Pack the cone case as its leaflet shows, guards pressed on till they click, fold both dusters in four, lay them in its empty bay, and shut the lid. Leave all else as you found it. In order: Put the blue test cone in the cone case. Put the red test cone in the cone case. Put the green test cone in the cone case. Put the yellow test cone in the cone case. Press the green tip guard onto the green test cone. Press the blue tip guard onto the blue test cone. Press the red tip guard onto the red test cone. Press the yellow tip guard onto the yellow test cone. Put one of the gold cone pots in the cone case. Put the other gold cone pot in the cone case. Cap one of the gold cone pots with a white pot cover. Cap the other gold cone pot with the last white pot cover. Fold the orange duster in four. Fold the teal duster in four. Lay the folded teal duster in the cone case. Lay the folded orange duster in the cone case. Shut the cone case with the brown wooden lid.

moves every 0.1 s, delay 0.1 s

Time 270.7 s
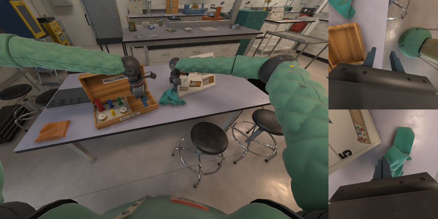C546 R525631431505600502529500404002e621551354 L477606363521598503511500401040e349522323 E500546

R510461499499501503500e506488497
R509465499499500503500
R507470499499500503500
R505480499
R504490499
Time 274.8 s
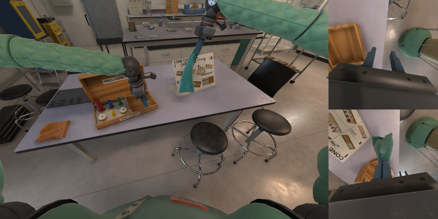C546 R547558414480598494528500404002e650527332 L477607363521598503511500401040e349522323 E500546

R499498498
hold
hold
hold
hold
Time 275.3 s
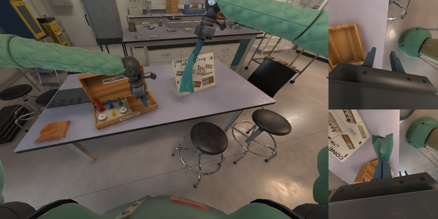C546 R546558413480598494528500404002e650526332 L477607363521598502511500401040e349522323 E500546

hold
hold
hold
hold
hold
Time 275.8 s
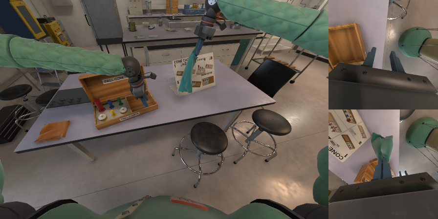C546 R546558413480598494528500404002e650526332 L477607363521598502511500401040e349522323 E500546

hold
hold
hold
hold
hold
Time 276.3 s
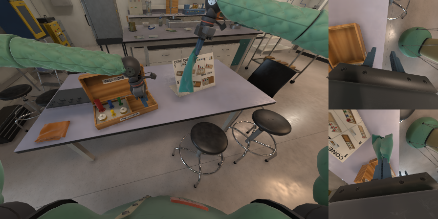C546 R546558413480598494528500404002e650526333 L477607363521598502511500401040e349522323 E500546

hold
hold
hold
hold
hold
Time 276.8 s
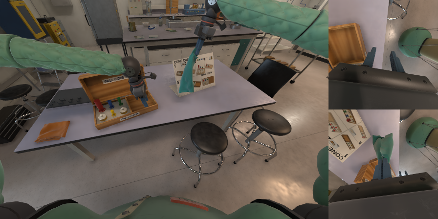C546 R546558413480598494528500404002e650526333 L477607363521598502511500401040e349522323 E500546

hold
hold
hold
hold
hold
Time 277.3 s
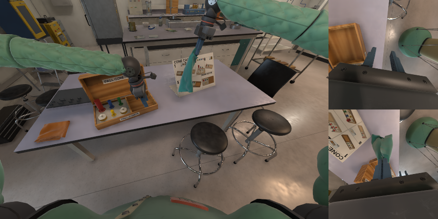C546 R546558413480598494528500404002e650526333 L477607363521598502511500401040e349522323 E500546

hold
hold
hold
hold
hold
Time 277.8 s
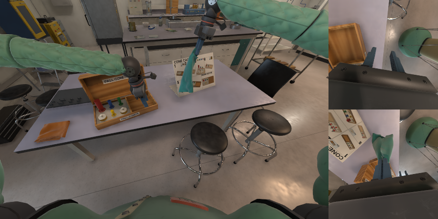C546 R546558413480598494528500404002e650526333 L477607363521598502511500401040e349522323 E500546

hold
hold
hold
hold
hold
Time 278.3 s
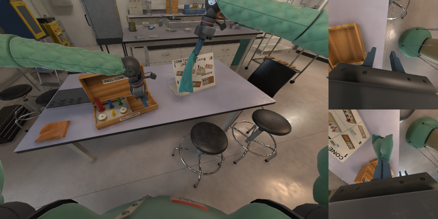C546 R546558413480598494528500404002e650526333 L477607363521598502511500401040e349522323 E500546

hold
hold
hold
L504501503501500496503
L509503508502499491507
L514506514502499485500
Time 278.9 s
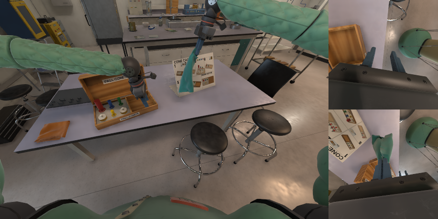C546 R546558413480598494528500404002e649526333 L479607365526596504512501401047e348525323 E500546

L517507517502499482504
L518507518503498481500e492530499
L518506517503498481504e495529500
L518505518503498480500e496531500
L518505518503498480504
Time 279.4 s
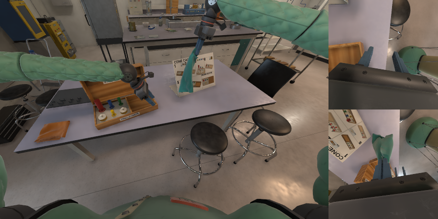C546 R546558413480598494528500404002e650526332 L488611374555583509515501401055e344538321 E500546

L517506518503498480500
L517505518504499481504
L517505518504499481500
L518505518503498480504
L517505517503498480500e505546502
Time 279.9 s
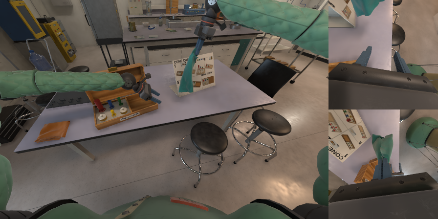C546 R546558413480598494528500404002e650526332 L497615384579560514517501401067e342556321 E500546

L516504517503498481503
L514503515503498484500
L511503511502498487500
L506500506501499492500
hold
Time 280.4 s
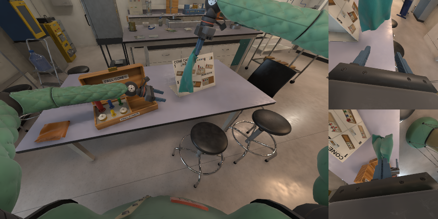C546 R546558413480598494528500404002e650526332 L502617391591538518520499402070e344576319 E500546

hold
hold
hold
hold
L501499500
hold
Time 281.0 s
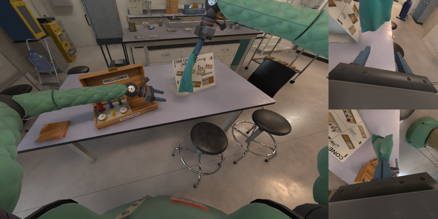C546 R546558413480598494528500404002e650527332 L502617391591537518520499402070e344577319 E500546

L501498499
L501498499
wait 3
R500499499501496500500
R500499499502491501500
R500498499503486501500
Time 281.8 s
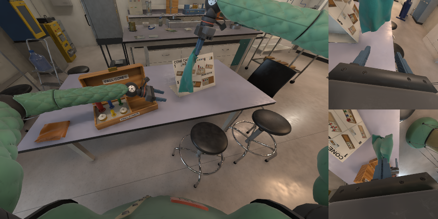C546 R546558413481598494531501405002e650527333 L503617391591537518520499402070e344577320 E500546

R500498499503484501500e495504505
R500498498503483501500
R500499498504482501500
R500498499504482501500
R500499499504481501500
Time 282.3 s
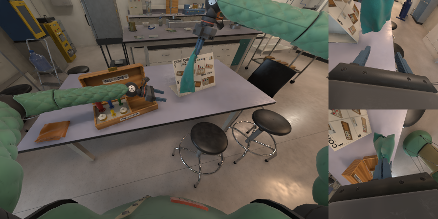C546 R546558413480598495558507419002e650528333 L503617391591537518520499402070e344576320 E500546

R500499499503482501500
R500499499503482501500
R500498499504482501500e495503505
R500498498504482501500
R500498498504482501500
